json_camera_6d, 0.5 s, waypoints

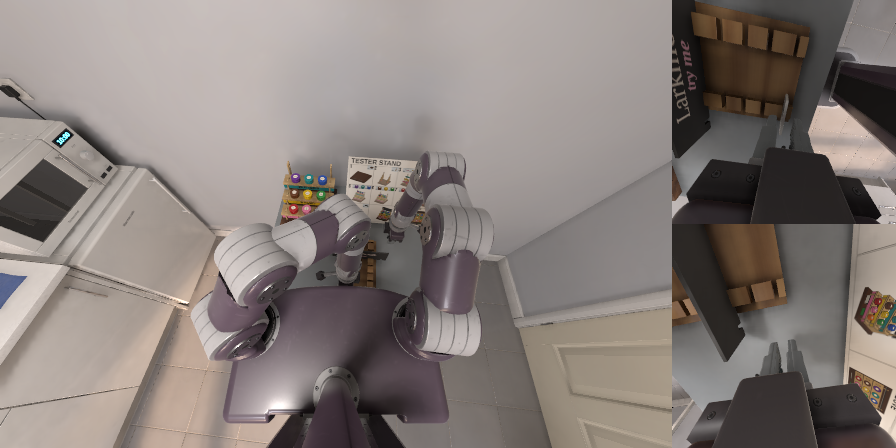R 232 65 947, 0 49 87, 10 -87 49, 13. L 36 229 853, 0 50 87, -10 86 -50, 22. Base. Head 0 60. Camera 924, 0 -50 -87
{"right": {"position": [0.232, 0.065, 0.947], "rotation": [-0.995, -0.088, 0.048, 0.100, -0.866, 0.489], "gripper": 0.013}, "left": {"position": [0.036, 0.229, 0.853], "rotation": [0.995, 0.086, -0.049, -0.099, 0.861, -0.498], "gripper": 0.022}, "base": [0.000, 0.000, 0.000], "head": [0.001, 1.047]}

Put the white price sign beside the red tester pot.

{"right": {"position": [0.232, 0.065, 0.947], "rotation": [-0.995, -0.087, 0.049, 0.100, -0.867, 0.489], "gripper": 0.013}, "left": {"position": [0.037, 0.244, 0.882], "rotation": [0.995, 0.086, -0.049, -0.099, 0.861, -0.498], "gripper": 0.022}, "base": [0.000, 0.000, 0.000], "head": [0.000, 1.046]}
